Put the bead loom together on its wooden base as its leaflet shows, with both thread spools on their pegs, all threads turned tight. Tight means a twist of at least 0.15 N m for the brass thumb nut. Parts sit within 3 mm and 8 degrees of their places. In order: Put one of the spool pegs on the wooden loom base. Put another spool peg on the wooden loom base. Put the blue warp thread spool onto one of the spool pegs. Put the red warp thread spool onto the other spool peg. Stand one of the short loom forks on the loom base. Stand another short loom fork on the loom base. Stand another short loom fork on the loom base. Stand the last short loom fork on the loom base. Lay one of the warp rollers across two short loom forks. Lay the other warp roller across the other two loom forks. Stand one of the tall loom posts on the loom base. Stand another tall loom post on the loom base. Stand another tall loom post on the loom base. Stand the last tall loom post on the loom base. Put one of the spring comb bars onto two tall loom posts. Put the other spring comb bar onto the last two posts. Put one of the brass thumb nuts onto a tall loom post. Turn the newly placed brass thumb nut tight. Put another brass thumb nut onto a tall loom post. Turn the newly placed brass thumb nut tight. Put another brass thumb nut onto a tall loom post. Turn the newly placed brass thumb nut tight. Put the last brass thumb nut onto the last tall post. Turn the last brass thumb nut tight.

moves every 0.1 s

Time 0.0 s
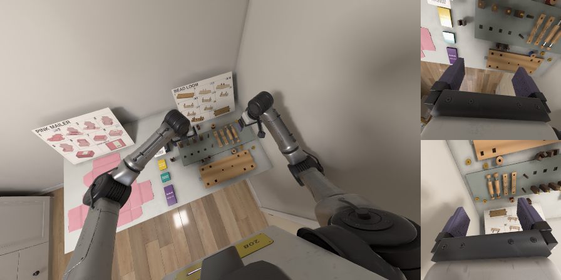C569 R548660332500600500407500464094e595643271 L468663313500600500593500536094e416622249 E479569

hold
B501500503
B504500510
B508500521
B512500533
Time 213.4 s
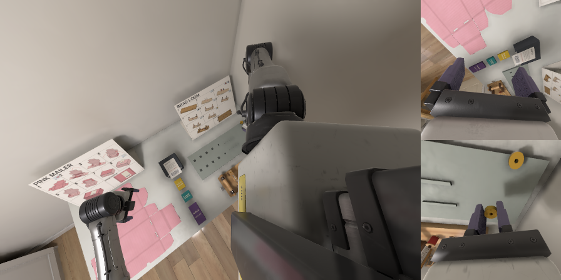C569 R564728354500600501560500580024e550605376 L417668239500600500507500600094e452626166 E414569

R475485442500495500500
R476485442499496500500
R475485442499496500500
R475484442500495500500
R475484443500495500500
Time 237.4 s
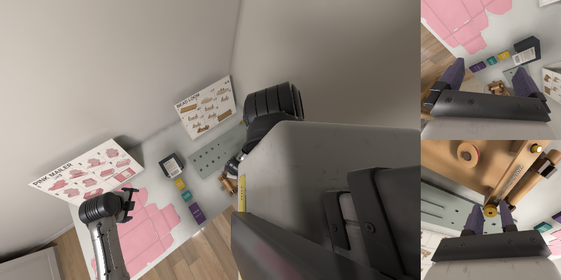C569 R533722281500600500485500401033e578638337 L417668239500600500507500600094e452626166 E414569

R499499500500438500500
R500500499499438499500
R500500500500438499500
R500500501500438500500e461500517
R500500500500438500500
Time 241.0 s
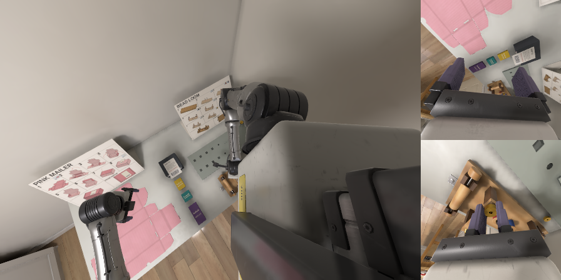C569 R533722280501600501518499598022e528639353 L417668239500600500507500600094e452626166 E414569

R499500500500560501500
R499500500500560501500
R499500500500559501500
R499500500500559501500
R499500500500560501500
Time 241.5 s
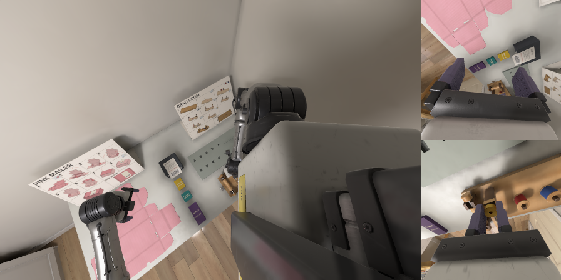C569 R533722280501600500595499532022e545639352 L417668239500600500507500600094e452626166 E414569

R499500500500560501500
R499500500500560501500
R499500500500560501500e531500490
R499500500501559501500
R499500500501559501500
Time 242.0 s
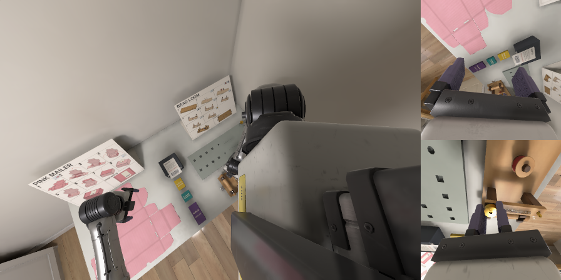C569 R533722280501600500574499433022e561639348 L417668239500600500507500600094e452626166 E414569

R500500500500560501500
R500500500500560501500
R500500500500560500500
R499500500500559500500e536498469
R500500500500559500500
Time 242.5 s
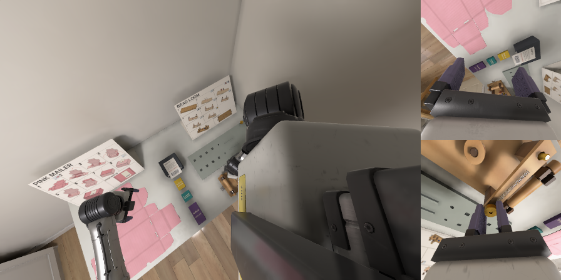C569 R533722280500600500478500403022e581638335 L417668239500600500507500600094e452626166 E414569

R500500500500559500500
R500500499501559501500e535497453
R500500499501560500500
R499500500500560500500
R499500500500559501500
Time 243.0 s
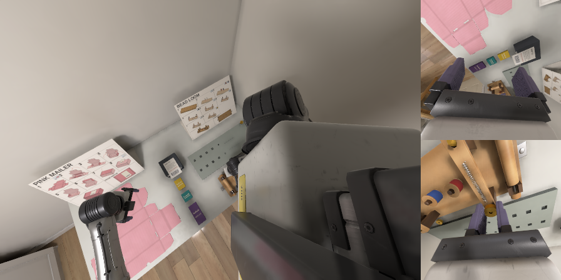C569 R533722280501600500404501473022e598636309 L417668239500600500507500600094e452626166 E414569

R499500500500559501500e517494435
R499500500500556501500
R499500500500545501500e504495449
R499500499501534501500
R499500500500526500500
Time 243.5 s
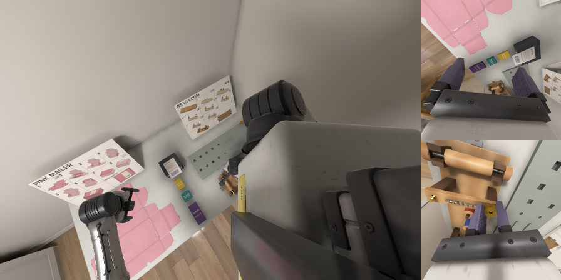C569 R533722280500600500417500556022e603634281 L417668239500600500507500600094e452626166 E414569

R499500500500520500500
R499500500500515501500
R499500500500511501500e499499489
hold
hold
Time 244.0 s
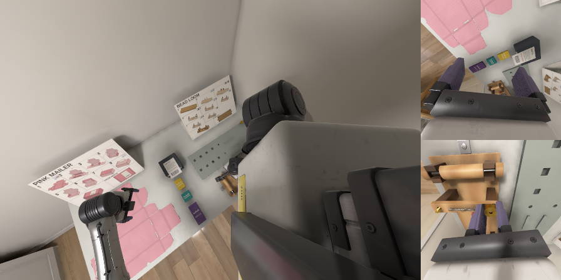C569 R531718281500600500432500573022e601629275 L416664240500600500507500600094e451622166 E414569

hold
R500500500501501500510
hold
hold
hold
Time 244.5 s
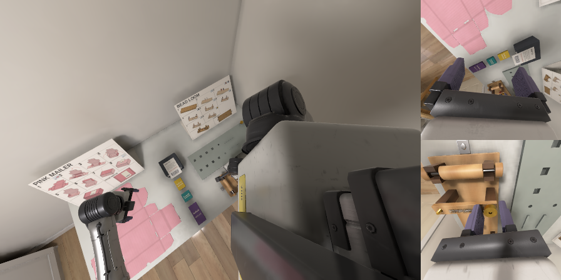C569 R531718281500600500432500573032e601629274 L416664240500600500507500600094e451622166 E414569

R500500500
hold
R500497500500500500506
R500488500500497500500
R500478500500490500500
R500470500500477500500e513491528
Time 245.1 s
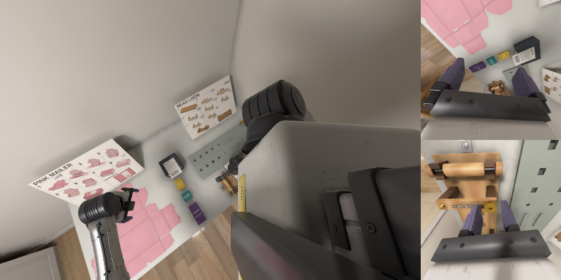C569 R531714281500600501428500570038e602628275 L416664240500600500507500600094e451622166 E414569

R500465500499465500500e514492545
R500462501500457500500e511492555
R500462500500456500500e506494556
R500463499500458500500e501495554
R500468500499463499500
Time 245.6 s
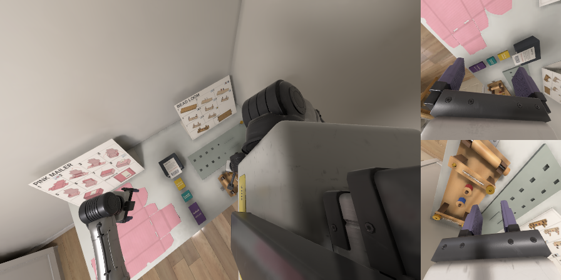C569 R533698280500600501400499508038e608627299 L417668239500600500507500600094e452626166 E414569

R500476500499472499500
R500485500500482500500
R500493499500491500500
hold
hold
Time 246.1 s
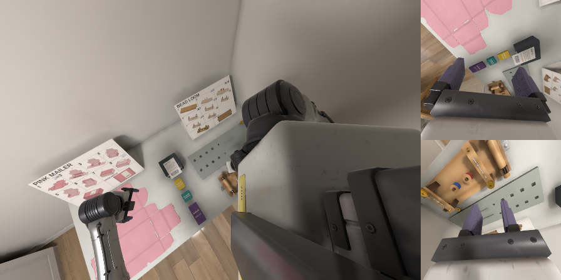C569 R531687281500600500402500478038e606623310 L416664240500600500507500600094e451622166 E414569

hold
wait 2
R500500500500499500500
R498501499500497501500
R496502497499493502500
R493503494499489503500
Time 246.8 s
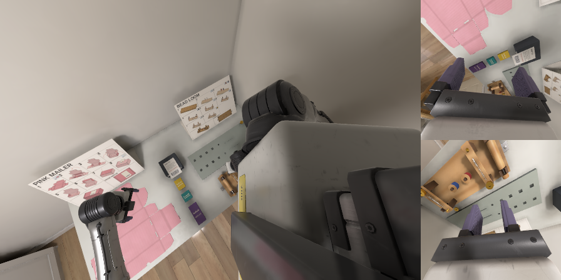C569 R531688281499600500404499474038e605624312 L416664240500600500507500600094e451622166 E414569

R491503492499484504500
R490503490499479505500
R489504489499475506500e486508516
R488505488499471507500e484509517
R487506486499467508500e481510520
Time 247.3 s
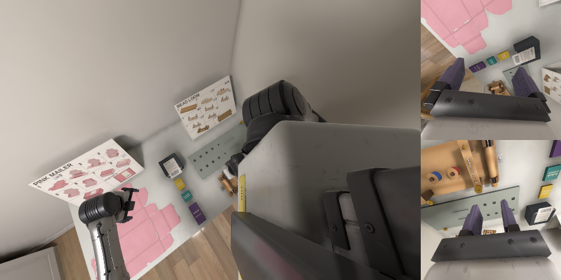C569 R526694274490599496421490440038e600632318 L417668239500600500507500600094e452626166 E414569

R489506486500463508500e478510524
R490507487502460509500
R492508487503457510500
R494509489504454511500
R497510492505452511500
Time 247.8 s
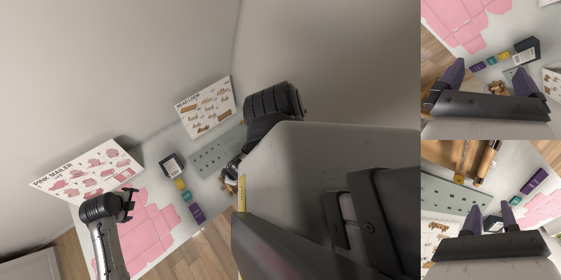C569 R522697268479597489484485402038e586637331 L417668239500600500507500600094e452626166 E414569

R500511496506450511500
R503512500507448511500
R505514506509447511500
R508515511510447511500
R511516517511447511500
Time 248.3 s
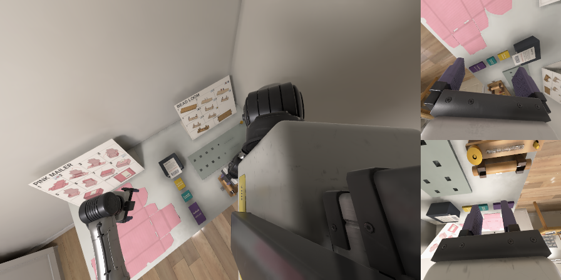C569 R523704269475595481570504429038e569635348 L417668239500600500507500600094e452626166 E414569

R513516524512446510500
R514516531513446510500
R515516537513448508500e467478531
R516514543513449507500e468475530
R516512549513450506500e472472528
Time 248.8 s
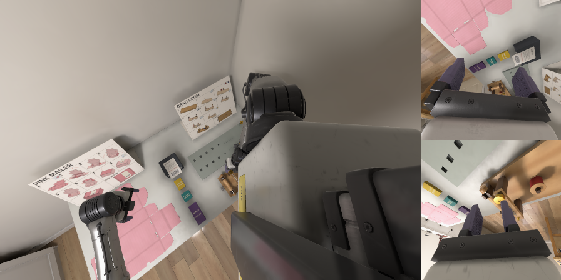C569 R531712285478595480595525517038e553626364 L417668239500600500507500600094e452626166 E414569

R517510552513452505500e477471525
R518508554512455503500e480470522
R517505554511458502500e483470520
R517501555511460501500e486469518
R517498555510463500500e489470515
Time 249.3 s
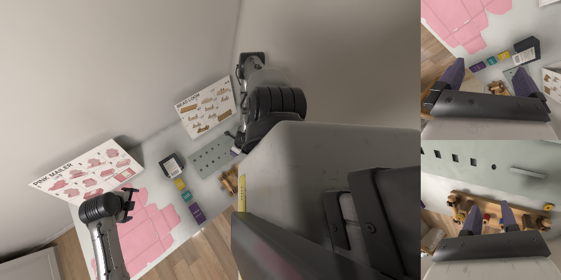C569 R538712314487598486551519584038e541607376 L416664240500600500507500600094e451622166 E414569

R517496552509466499500e491471513
R517495549508469498500
R517493545507472498500
R516492541506476497500
R515492535505479497500
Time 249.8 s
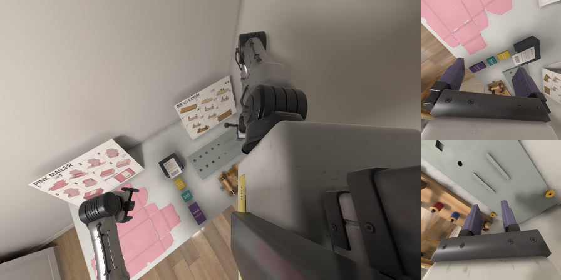C569 R548712337495600495501505600038e541596380 L417668239500600500507500600094e452626166 E414569

R512492529504483497500
R511493525503486498500e498485504
R509494520503489498500
R506496513502492499500
R505497507501495499500
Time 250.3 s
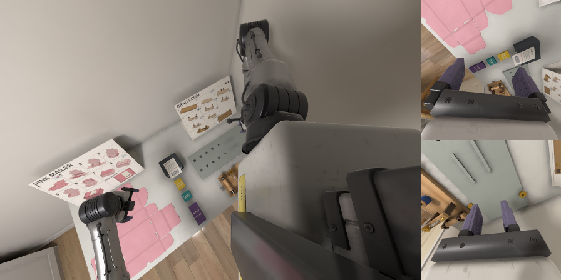C569 R553709349499600500477500597038e541589382 L417668239500600500507500600094e452626166 E414569

R503499504
hold
hold
hold
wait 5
R503506509
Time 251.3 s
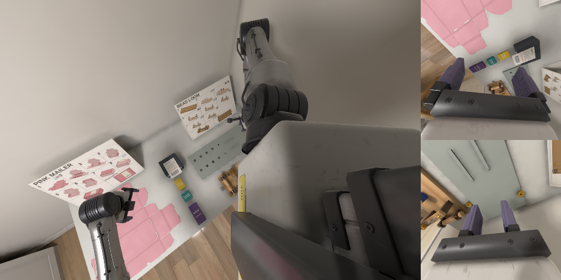C569 R554709350500600500475500597038e541589382 L417668239500600500507500600094e452626166 E414569

R506514520
R508525534
R509532543
R511535547
R512535545
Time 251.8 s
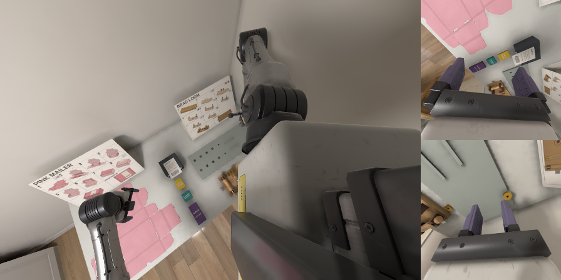C569 R558722367500600500475500597038e542597380 L417668239500600500507500600094e452626166 E414569

R509534534
R505532520
R502525508e505524489
R501516502
R499508501
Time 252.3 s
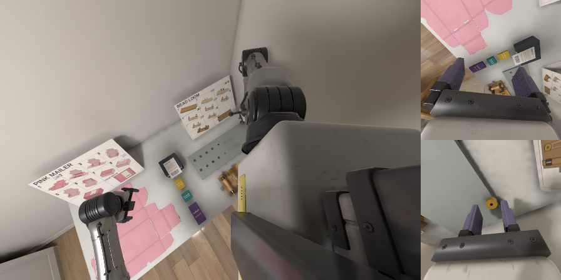C569 R561736377500600500475500597038e546609375 L417668239500600500507500600094e452626166 E414569

R500505501
R500504501
R500503500
hold
hold
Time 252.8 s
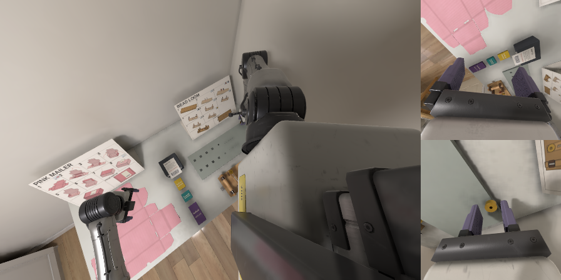C569 R561738377500600500475500597038e547611374 L417668239500600500507500600094e452626166 E414569

R500505500
R500510500
R500510499
R500507500
R500504501
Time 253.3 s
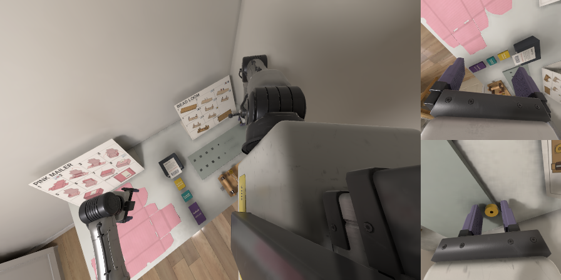C569 R561741377500600500475500597038e547614372 L417668239500600500507500600094e452626166 E414569

R500503500
hold
hold
R500500501500500500462
hold
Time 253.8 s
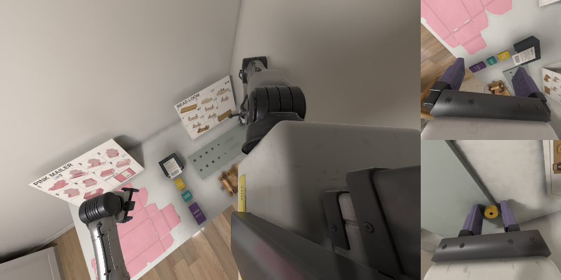C569 R561742377500600500475500597038e547615372 L417668239500600500507500600094e452626166 E414569

R500501500
hold
hold
hold
hold
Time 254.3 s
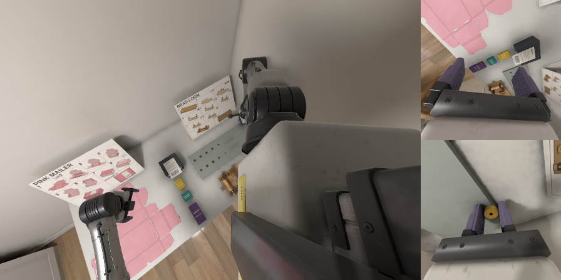C569 R561742377500600500475500597026e547616371 L417668239500600500507500600094e452626166 E414569

hold
hold
hold
R500490499500499500500
R500480495500497500500
R503473485500490500500
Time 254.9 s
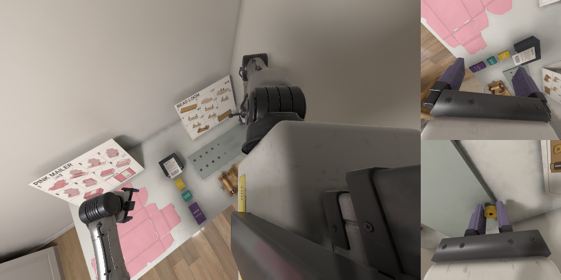C569 R561738376500600500474500596024e547612374 L417668239500600500507500600094e452626166 E414569

R505471472500482500500
R509473459500473500500
R512475450500466500500
R514478444499462500500
R514479442499461500500e490504499
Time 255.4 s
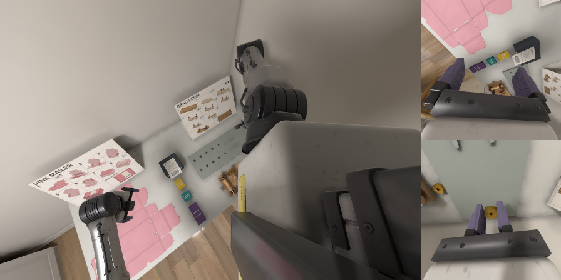C569 R566725355500600500432500573024e541604378 L417668239500600500507500600094e452626166 E414569

R513479443500462500500e491509497
R512479443500462500500e497512495
R513479443500462500500e504514494
R514479444499461500500
R513482445499462500500
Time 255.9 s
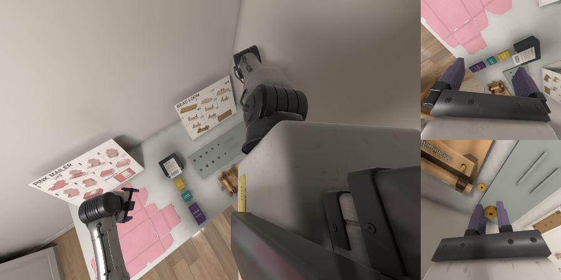C569 R571710328500600500401500514024e538607376 L416664240500600500507500600094e451622166 E414569

R511487448500464500500
R508501461500474500500
R504516478500486500500
R502520493500495500500
R500514498
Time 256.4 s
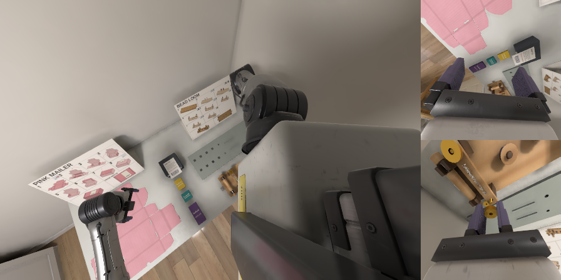C569 R575712311500600500403500475024e536621368 L416664240500600500507500600094e451622166 E414569

R500508500
R500505500
R500503500
R500502500
hold
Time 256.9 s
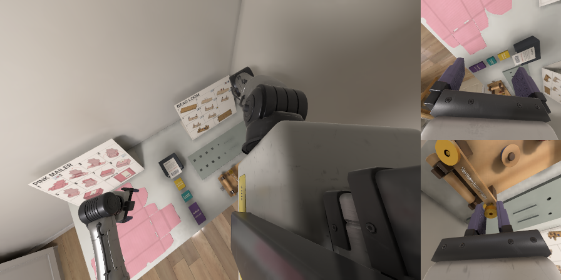C569 R575715311500600500403500475024e536622366 L416664240500600500507500600094e451622166 E414569

hold
hold
R500501501
R501503501
R501505501
R500506500
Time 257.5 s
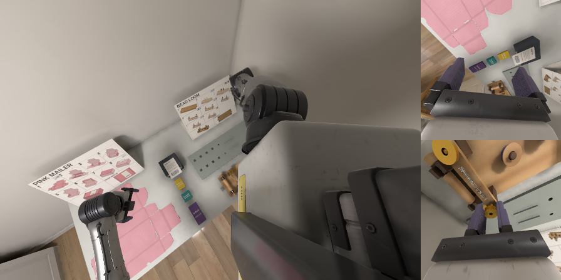C569 R575716311500600500403500475024e536623366 L416664240500600500507500600094e451622166 E414569

R500506500
R500506500
hold
hold
R500501499500523500500
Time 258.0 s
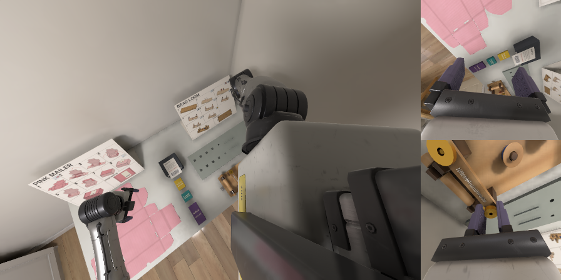C569 R575718311500600500403500477024e536624365 L416664240500600500507500600094e451622166 E414569

R499501500500546500500
R499501500500558500500
R499501500500559500500
R499501500500559500500
R499501501500560500500
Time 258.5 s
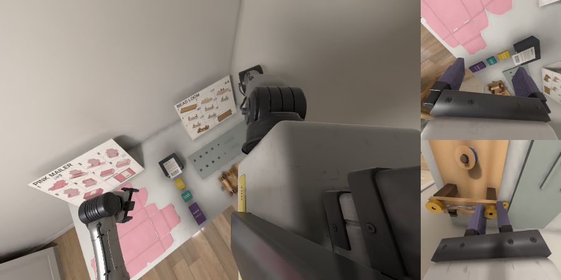C569 R574718311500600500429500570024e545620367 L416664240500600500507500600094e451622166 E414569

R499501501500559500500
R499501501500560500500
R499501501500559500500
R500501501500559500500
R500501501500559500500e514495499
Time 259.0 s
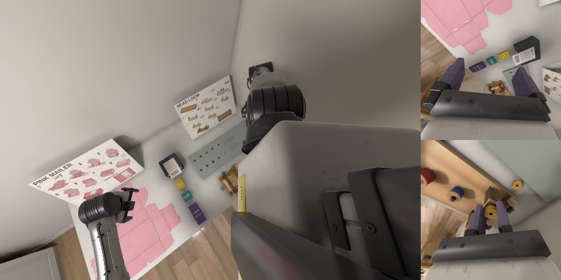C569 R574718312500600500525500597024e555616368 L416664240500600500507500600094e451622166 E414569

R500501501500559500500
R500501501500559500500
R501501501501559500500
R501501501501559500500
R501501501500559500500
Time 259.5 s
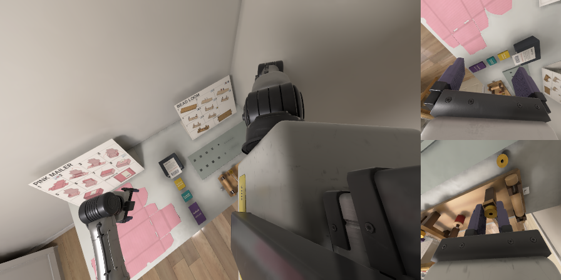C569 R576722311500600500596500527024e565617366 L417668239500600500507500600094e452626166 E414569

R501501501500559500500
R501501501500559500500
R501501500500559499500e517495495
R501501500500559499500
R501501500501559499500
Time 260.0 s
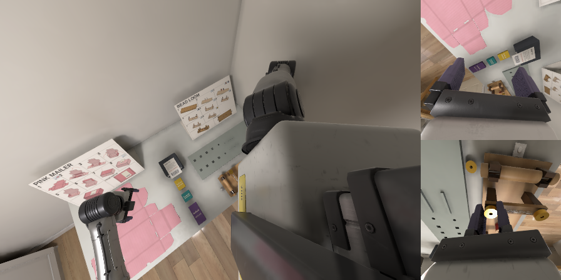C569 R576722311500600499572500430024e574613364 L417667239500600500507500600094e452626166 E414569

R501501500501556500500
R501500500500536500500
R501500500500515500500
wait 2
R500501500500500500510
R500501500500500500509
hold
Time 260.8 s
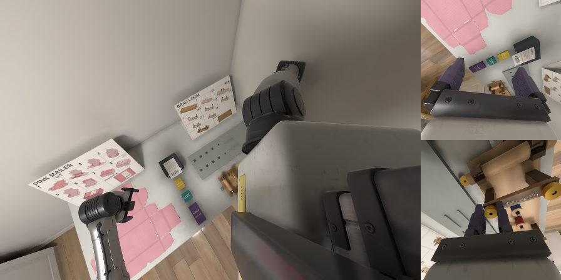C569 R576722310500600500536500407024e581611361 L417667239500600500507500600094e452626166 E414569

hold
hold
R500500500
R500500500500496500500
R500500500500475500500
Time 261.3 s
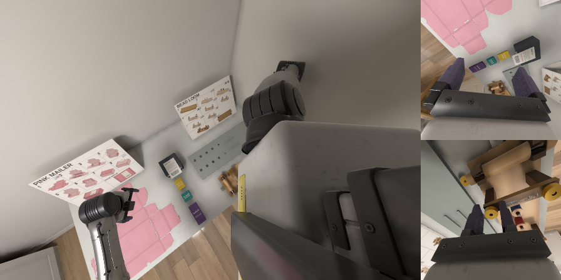C569 R576722310500600500538500408033e580612361 L417667239500600500507500600094e452626166 E414569

R500500500500453500500
R499499500500440500500
R499499500500438500500
R499500500500438500500
R499500500500438500500e476508506
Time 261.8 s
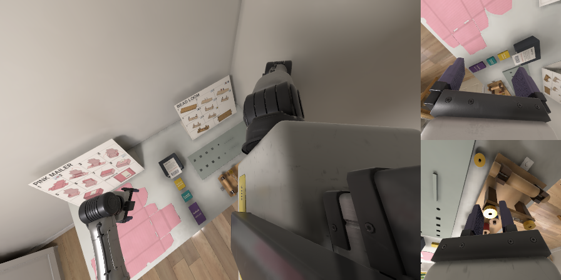C569 R576722310500600500598500480033e570615365 L417667239500600500507500600094e452626166 E414569

R500500500500438500500
R499500500500438500500
R500500500500438500500
R500500500500438500500
R500500500500438500500
